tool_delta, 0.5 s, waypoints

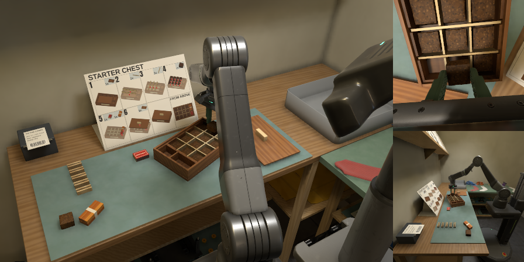R 86 805 1122, 0 100 0, -75 0 66, 39. Base. Camera 1741, 1 60 80, 100 -2 0

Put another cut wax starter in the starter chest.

R500500529500500500523
